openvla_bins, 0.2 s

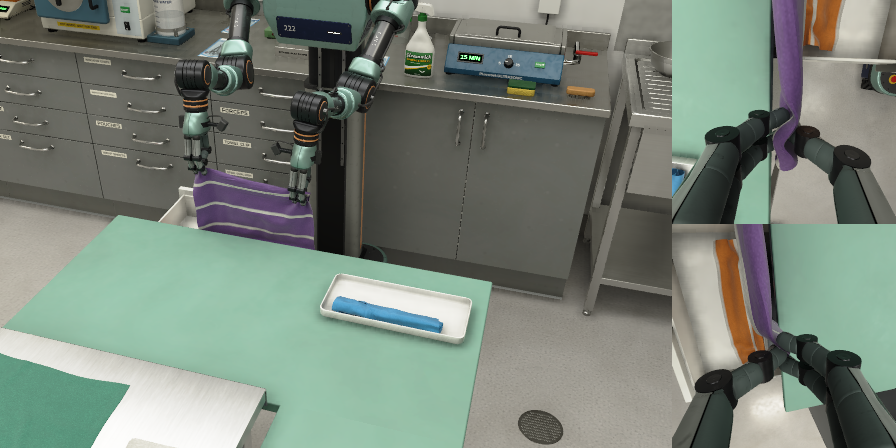R -341 -139 1783, 0 93 36, -29 34 -89, 0, tips 0 -6 144, 12 2 147, -12 2 146. L -90 -65 1764, -12 88 46, 29 -41 86, 0, tips 0 7 146, 12 -3 147, -12 -5 148. Base. Camera 1884, 1 -84 -55

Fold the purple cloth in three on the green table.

128 127 129 128 128 128 0 128 128 128 128 128 128 128 128 128 128 127 128 128 128 128 0 128 128 128 128 128 128 128 128 128 145 129 128
